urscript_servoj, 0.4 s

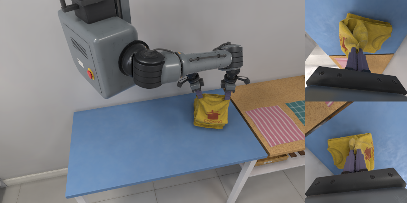R joints 83 18 -119 55 -60 9 -3, 608 -221 1021, 4 -3 -100, -71 -70 0, 7. L joints 20 -9 -33 78 -30 -76 21, 499 -110 1019, 27 -26 -93, 71 71 0, 6. Torso joints 648. Base. Camera -299 -727 1895, 43 59 -68, 79 -61 -4
servoj([1.4501, 0.3075, -2.0732, 0.9523, -1.0510, 0.1528, -0.0498]) # right
rq_move(237) # right
servoj([0.3420, -0.1601, -0.5794, 1.3681, -0.5252, -1.3291, 0.3587]) # left
rq_move(239) # left
set_torso([0.648])
set_base([0.000, 0.000, 0.0000])

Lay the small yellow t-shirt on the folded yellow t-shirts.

servoj([1.3885, 0.1715, -2.1115, 0.7451, -1.0240, 0.1896, -0.0836]) # right
rq_move(240) # right
servoj([0.3692, -0.1351, -0.5509, 1.2931, -0.5268, -1.2570, 0.3284]) # left
rq_move(243) # left
